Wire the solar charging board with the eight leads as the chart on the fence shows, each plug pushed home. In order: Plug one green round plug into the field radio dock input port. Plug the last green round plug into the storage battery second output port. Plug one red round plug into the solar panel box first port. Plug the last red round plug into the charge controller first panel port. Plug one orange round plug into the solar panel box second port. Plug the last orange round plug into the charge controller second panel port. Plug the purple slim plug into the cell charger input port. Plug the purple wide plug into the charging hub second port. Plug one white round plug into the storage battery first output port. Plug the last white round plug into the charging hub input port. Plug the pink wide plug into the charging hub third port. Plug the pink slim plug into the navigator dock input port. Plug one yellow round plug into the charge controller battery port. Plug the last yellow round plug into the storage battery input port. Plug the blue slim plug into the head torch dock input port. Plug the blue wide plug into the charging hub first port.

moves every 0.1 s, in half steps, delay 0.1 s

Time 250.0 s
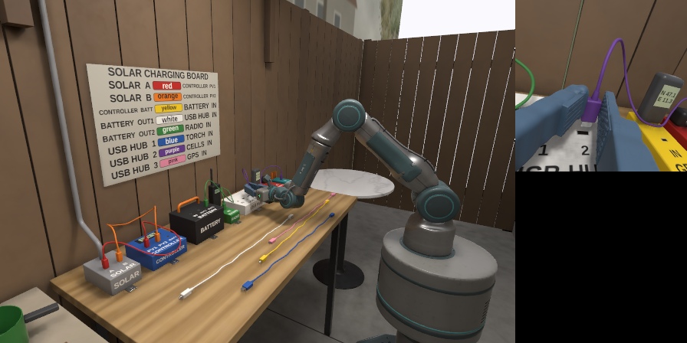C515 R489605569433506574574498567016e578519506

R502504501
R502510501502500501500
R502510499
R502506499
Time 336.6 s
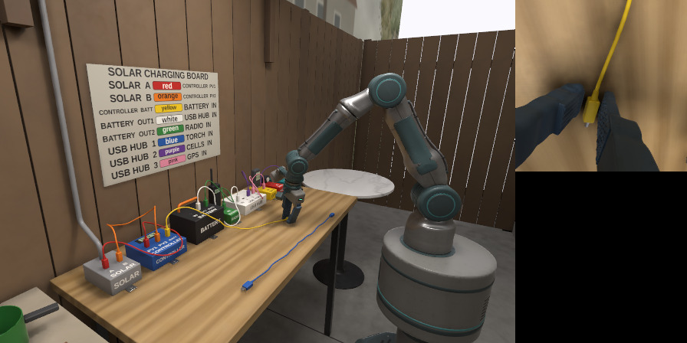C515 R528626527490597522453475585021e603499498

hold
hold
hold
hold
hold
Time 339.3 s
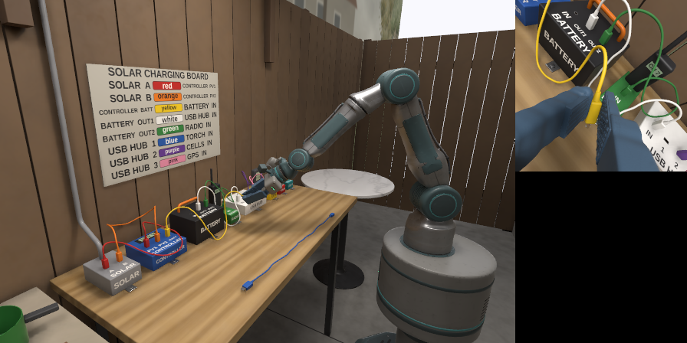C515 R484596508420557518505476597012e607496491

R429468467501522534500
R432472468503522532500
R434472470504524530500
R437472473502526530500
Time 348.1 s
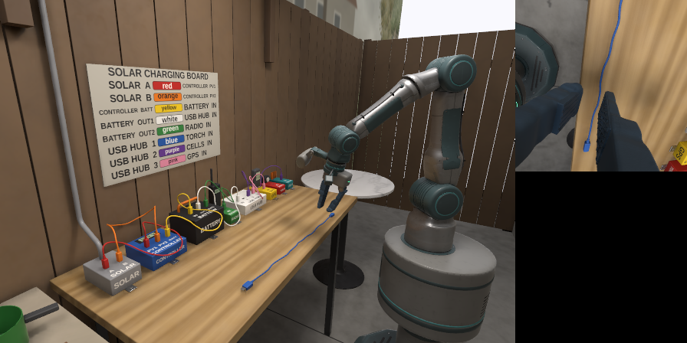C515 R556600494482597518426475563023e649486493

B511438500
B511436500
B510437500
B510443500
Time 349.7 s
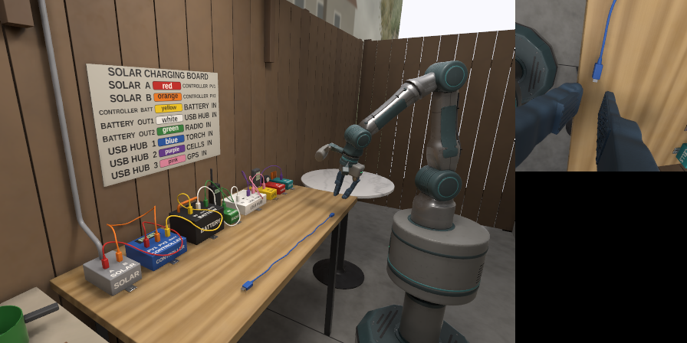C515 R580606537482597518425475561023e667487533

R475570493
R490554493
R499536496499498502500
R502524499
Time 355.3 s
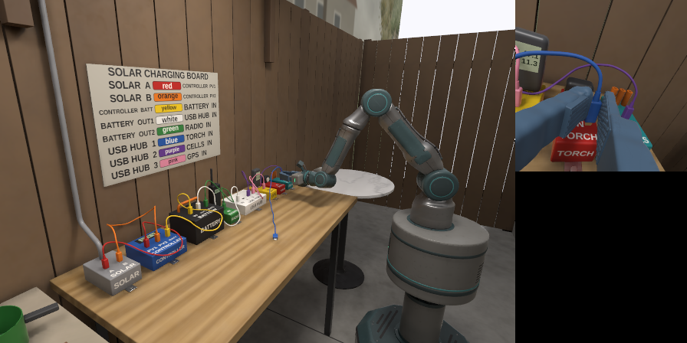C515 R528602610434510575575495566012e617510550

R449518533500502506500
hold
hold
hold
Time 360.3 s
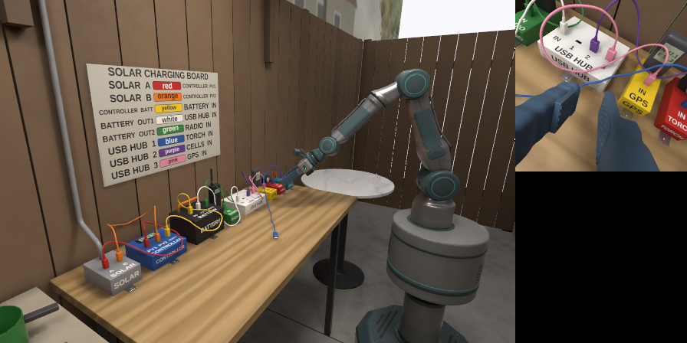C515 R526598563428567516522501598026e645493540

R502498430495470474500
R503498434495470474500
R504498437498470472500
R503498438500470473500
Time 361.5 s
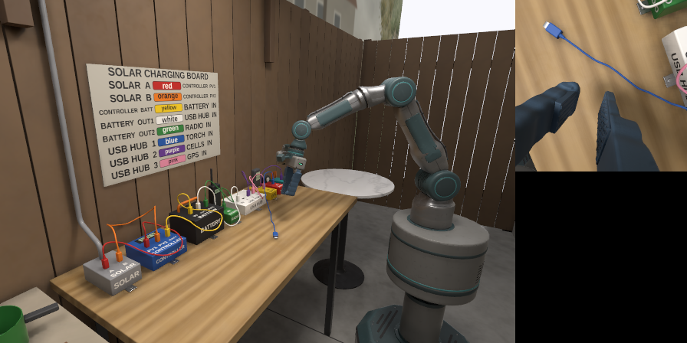C515 R526599527477596486466506594026e628501535

R507498456508474473500
R506498458508474471500
R507498462511476470500
R507498471511478470500
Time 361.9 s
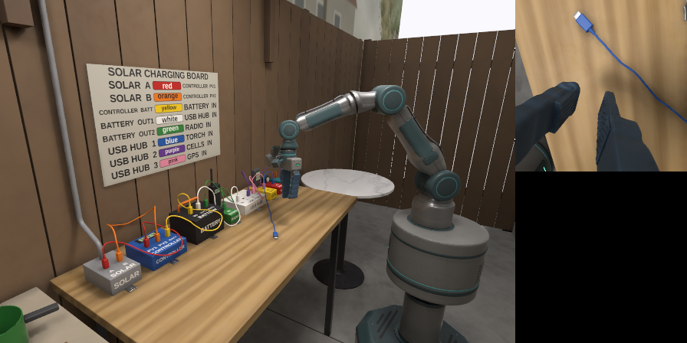C515 R527600518499599488450510586026e617508530

R509498478511478470500
R508498488505460476500
R506498493491426489500
R504496499476400497500
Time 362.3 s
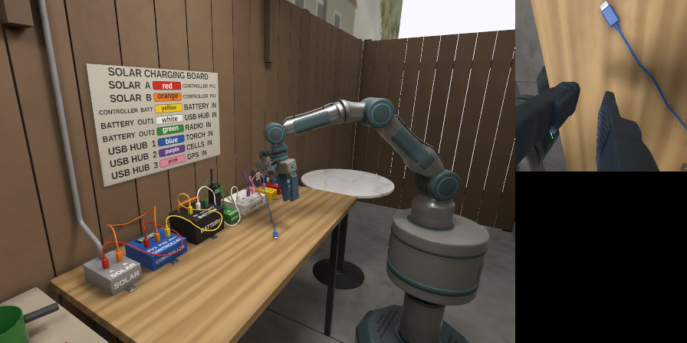C515 R528600512521598497438516577026e606519525

R504496501471390500500
R502498501471388500500
R502498501471388500500
R502498499470388502500
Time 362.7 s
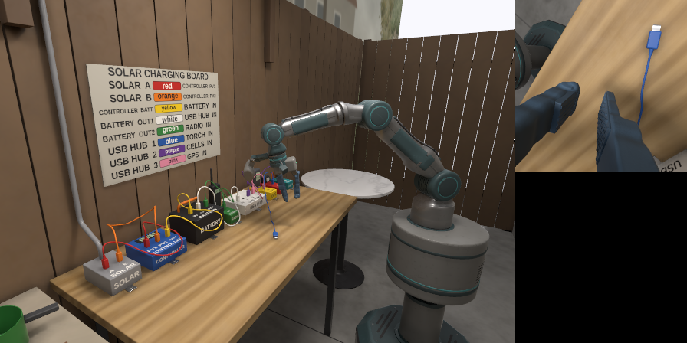C515 R528600512525597500403525506026e605520524

R502496501470388502500
R502496501471388500500
R502498501471390500500
R502498499471390500500
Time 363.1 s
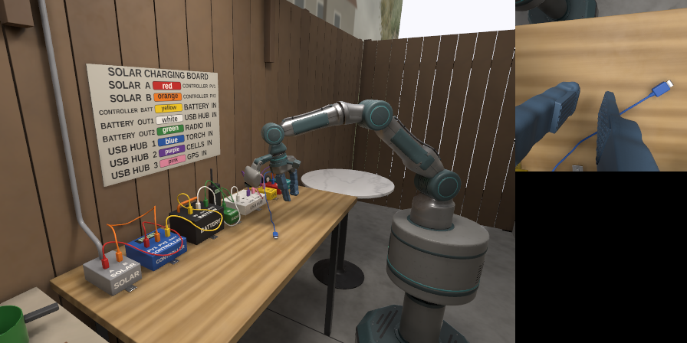C515 R528600512525597500430518431026e605520524

R504496499471388500500
R504496501471388500500
R502498501469388499500
R502498501471390500500
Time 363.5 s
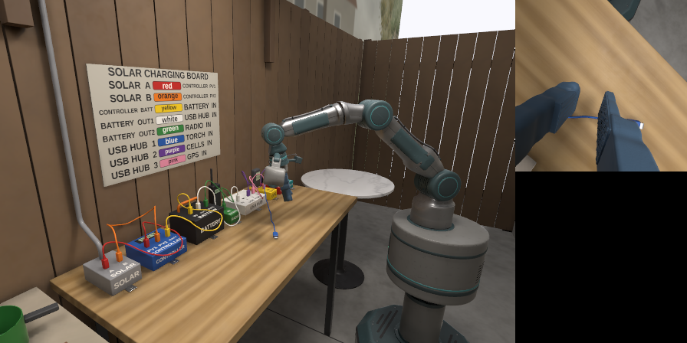C515 R528600512524597500501500400026e605520524

R504498501471390500500
R504496499471388500500
R504496501471388500500
R502498501471388500500
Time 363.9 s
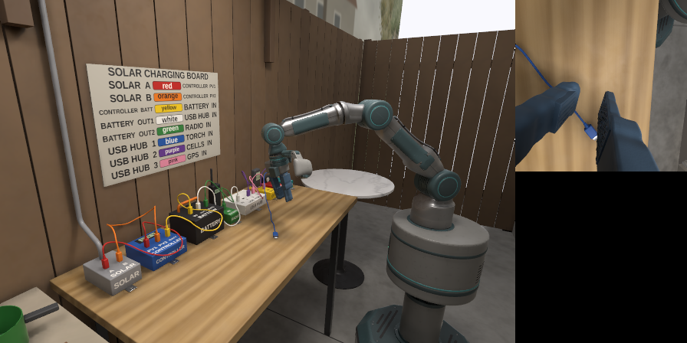C515 R528600512524597499571481432026e606520524

R502498501473388500500
R502498501479412500500
R504496499489454501500
hold
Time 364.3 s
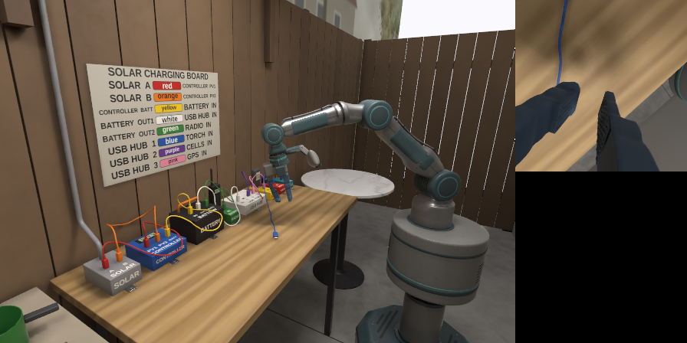C515 R528600512524597499597476497026e605520524

R504496501500500500500
hold
R502498501
B499504500
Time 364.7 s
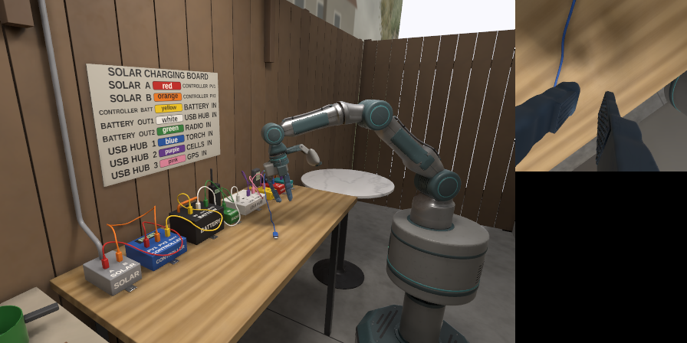C515 R528600512524597499597476508026e605520524

B497516500
B495532500
B493546499
B491553499
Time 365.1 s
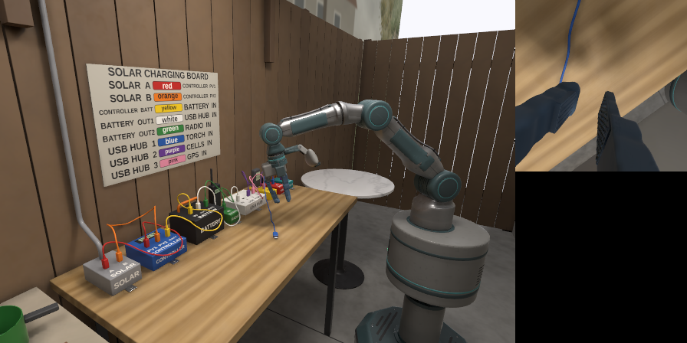C515 R525600507524597499597476508026e602520519

B491552499
B493544500
B495529500
B498513500
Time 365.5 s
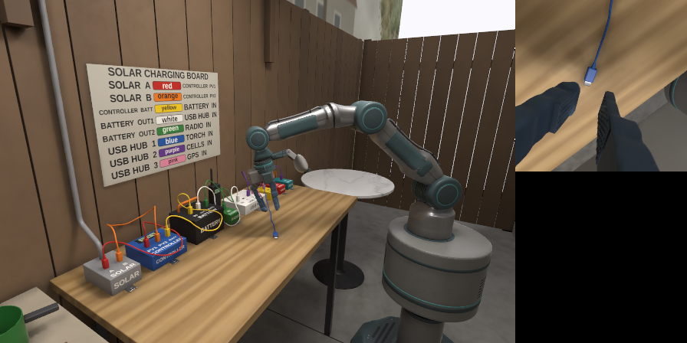C515 R513600489525597499597476508026e591520502

hold
hold
hold
hold
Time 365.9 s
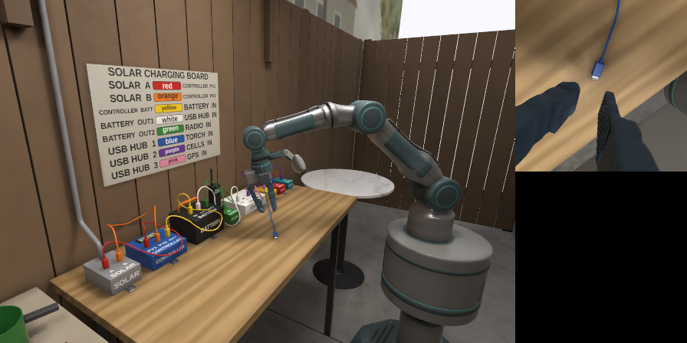C515 R512600487524597499597476508026e589520499

hold
hold
R516532511500504500500
R529570521498508499500
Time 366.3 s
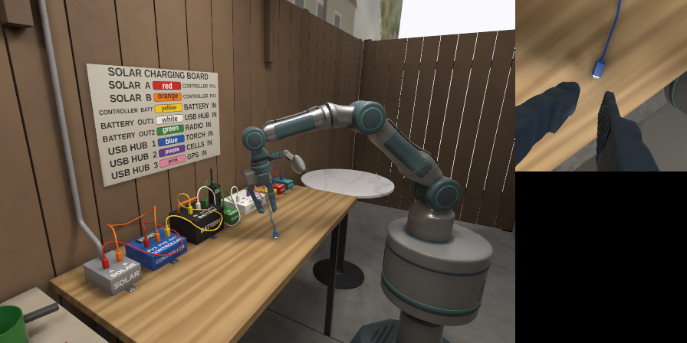C515 R512600487524597499597476508026e589520499

R535590529498510499500
R531584528498510501500
R521570521
R511552514
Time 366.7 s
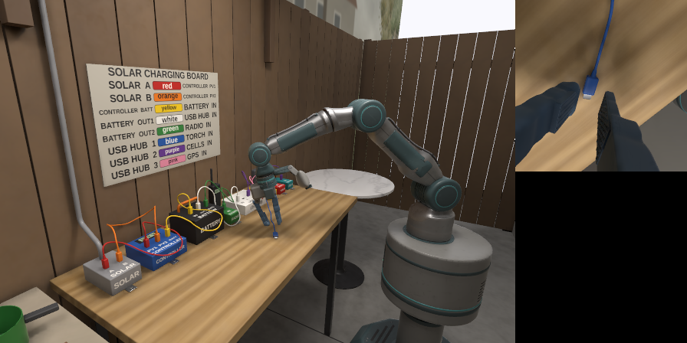C515 R517614491525597497597475503026e590518502

R503536505
R502524501
R502514501
R502508501
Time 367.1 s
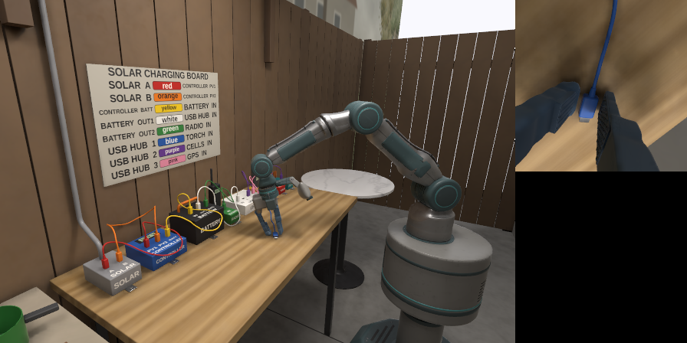C515 R518625493524597496597476501026e588520503

R504506501500502500500
R504506501
R504506501501500498475
hold
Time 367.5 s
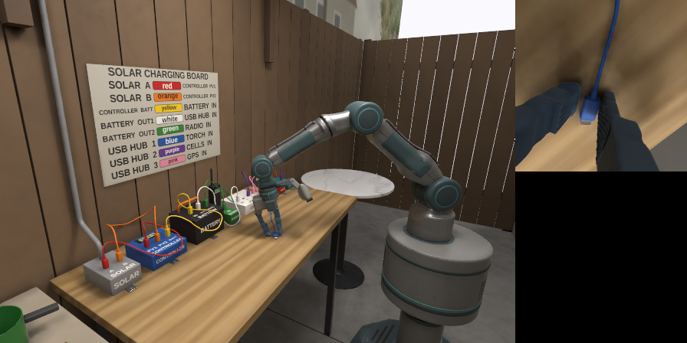C515 R518626493523597496597477501025e588520503

hold
hold
R506502500
hold
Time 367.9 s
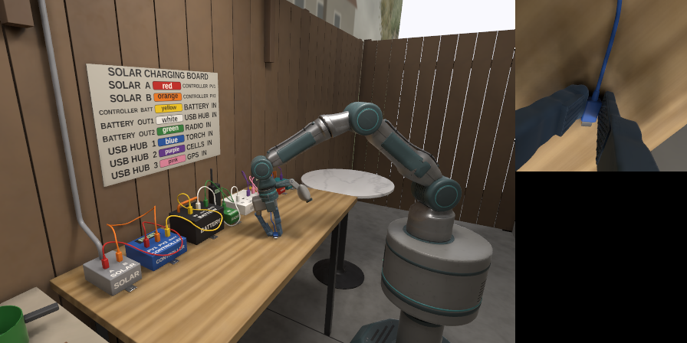C515 R518627493524597496597476501016e588521503

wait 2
R506486500
R506470500
R504444501
R501432502501500502500
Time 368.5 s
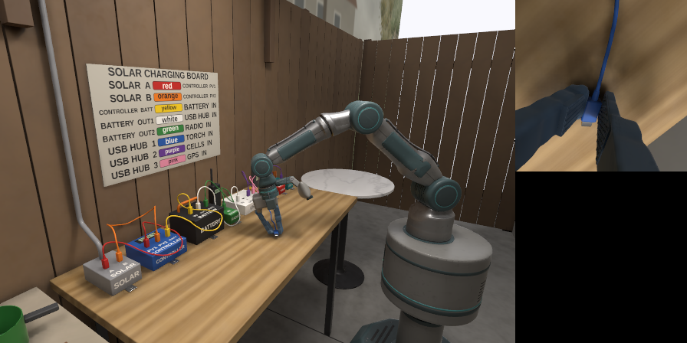C515 R518623493524597496597476501016e589520503

R498436508512496508500
R496450513523494515500
R491464522530492519500
R489472532532490520500
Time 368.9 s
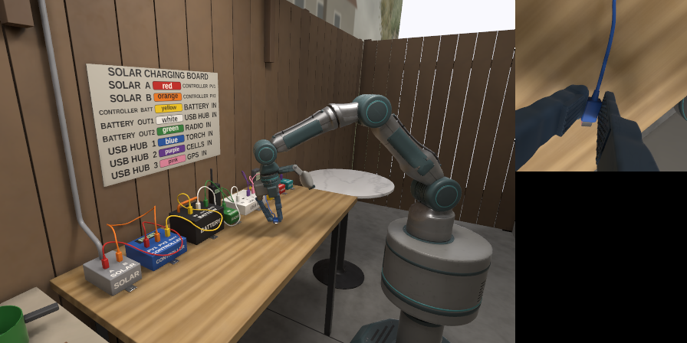C515 R517612495518598507598482501016e594515501

R484480539532490518500
R482486541532492518500
R481486542534490518500
R481486544534490518500
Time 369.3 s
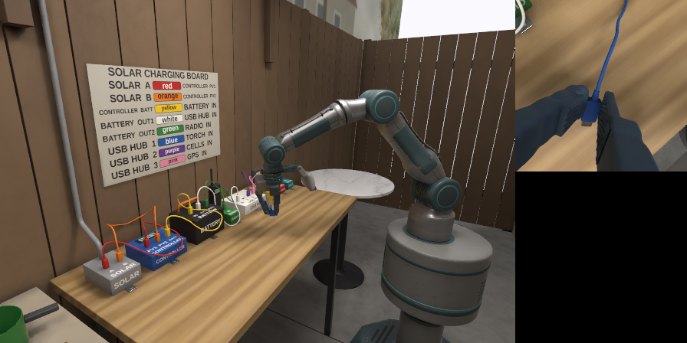C515 R514608503504595529600494505016e598511498

R480486546534488518500
R478486548532488518500
R479484550533488516500
R479482552533488516500
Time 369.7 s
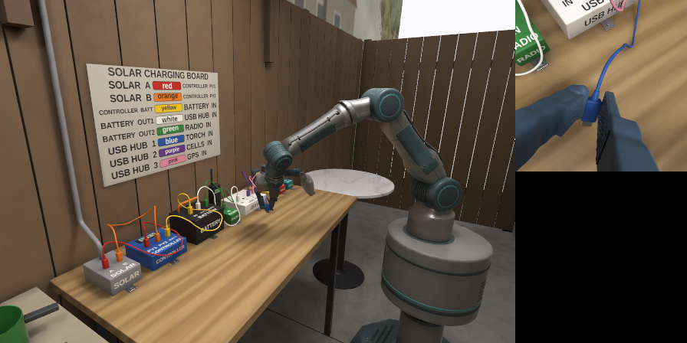C515 R509606513490586550599504513016e600510496

R477482552533486516500
R476482553533484516500
R475480555533484514500
R475480555533484514500
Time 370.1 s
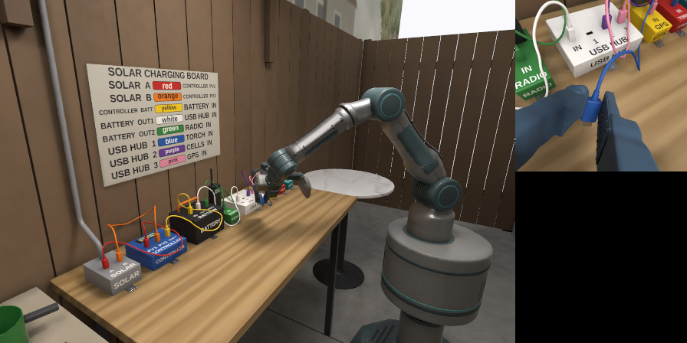C515 R504603524476571567596509525016e601509496

R475480555533484514500
R475480555533484514500
R473480557534484512500
R473480557534484512500
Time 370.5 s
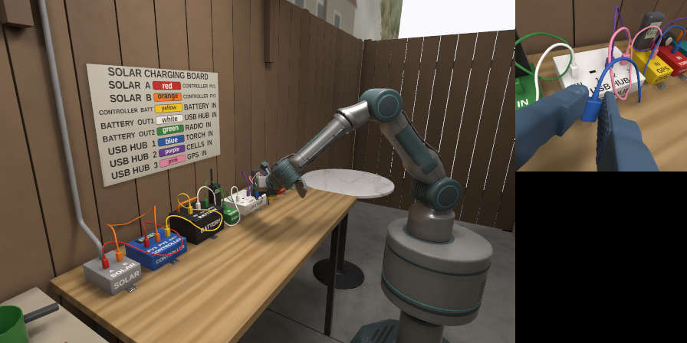C515 R499600535462551577592510538016e600510497

R473480557534484512500
R475478557532484513500
R475478555532482513500
R474480555532480513500
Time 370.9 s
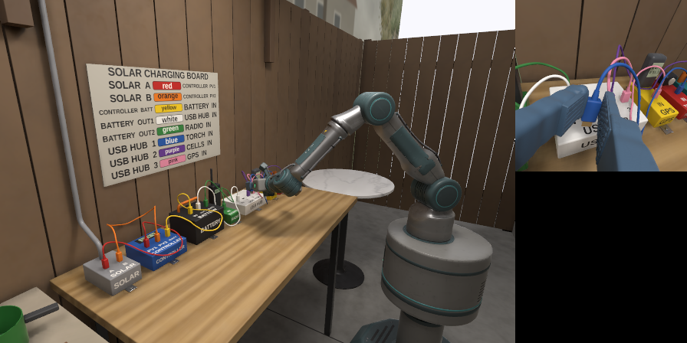C515 R493596547450530581586507550016e596513501

R472488552532480513500
R471502550528478512500
R472538538521482506500
R476566526515486500500
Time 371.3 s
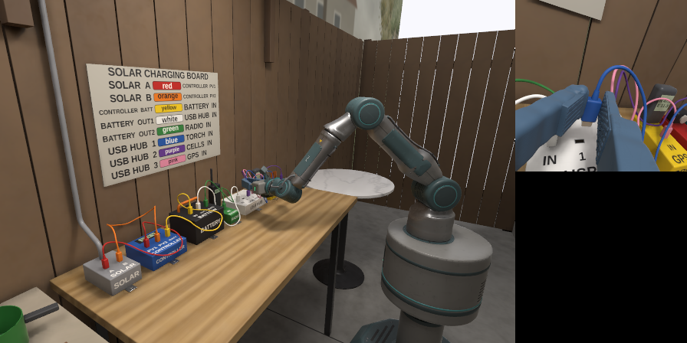C515 R487596558437509577578502563016e591517507

R484554512
R496520505
hold
hold
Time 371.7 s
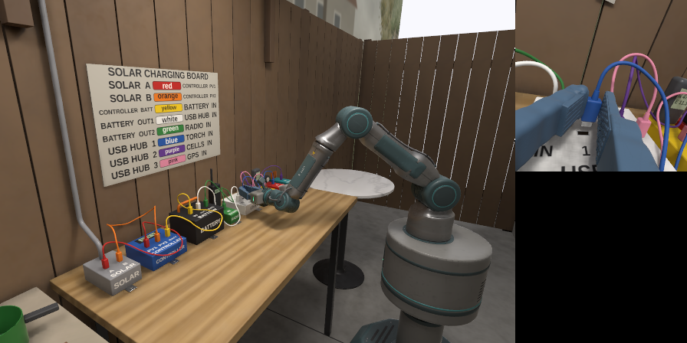C515 R484605560434506575575499566016e584525510

hold
hold
R502504501501498498500
R500510500
R502512501
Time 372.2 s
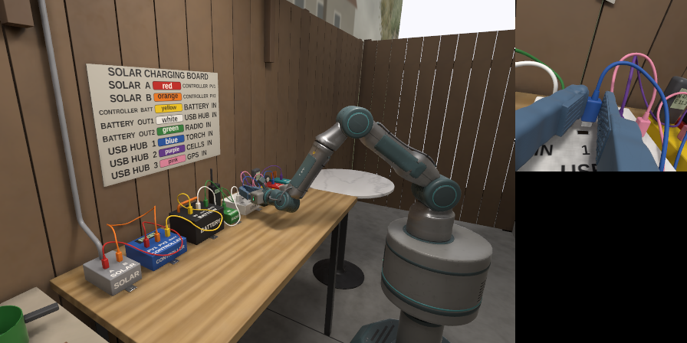C515 R484606560434506574575498567016e584525510

R502506501
R502504499
R502504501
R502510501
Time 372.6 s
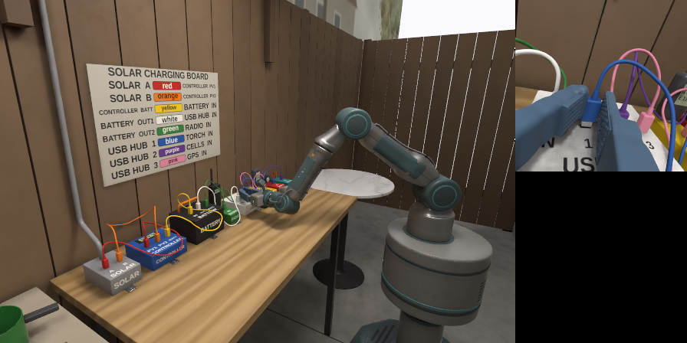C515 R484608560433507574574498567016e583526511

R504514501
R504520501
R502526501
R502530501501500498500
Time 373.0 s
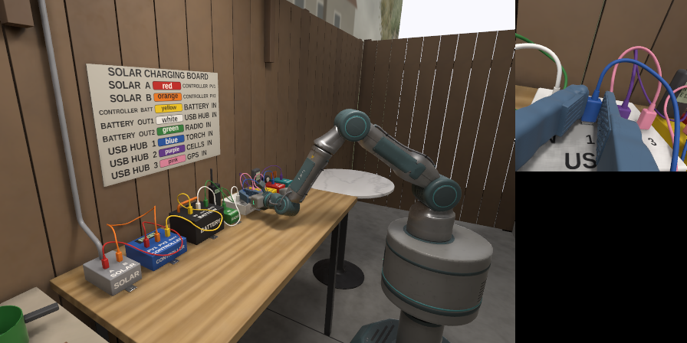C515 R484609560433506574574498567016e582528511

R502528501
hold
hold
R502518501
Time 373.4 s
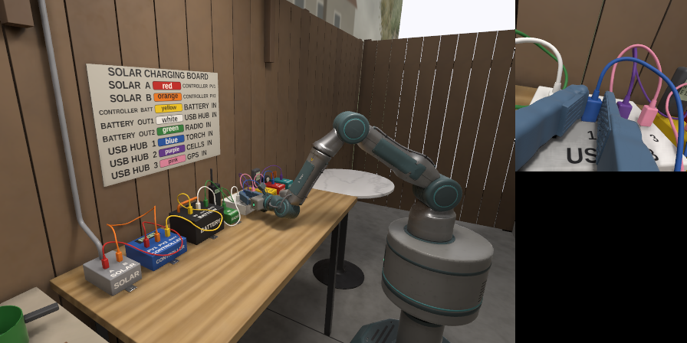C515 R484610560433503574574499567016e580530511

R502508501
R502500501
R502496501
R502494501
